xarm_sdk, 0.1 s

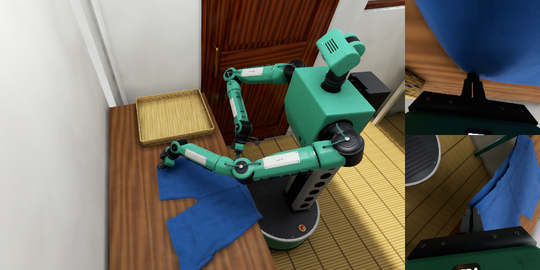R 394 -24 812, 23 54 -81, 31 75 59, 5. L 827 -49 818, 59 -3 -81, 6 100 1, 4. Base. Camera 693 741 1944, -9 -66 -75, -99 12 1
right.set_servo_cartesian([394.2, -24.2, 812.1, 144.1, 0.4, 157.5])
right.set_gripper_position(36)
left.set_servo_cartesian([826.9, -48.9, 817.7, 179.6, 35.9, 176.2])
left.set_gripper_position(33)
base.move(0.0, 0.0, 0.0)

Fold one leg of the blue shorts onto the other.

right.set_servo_cartesian([395.6, -22.1, 813.4, 144.2, 0.2, 157.5])
right.set_gripper_position(49)
left.set_servo_cartesian([826.7, -46.7, 813.3, 179.8, 35.5, 176.4])
left.set_gripper_position(44)
base.move(0.1, 0.0, 0.0)
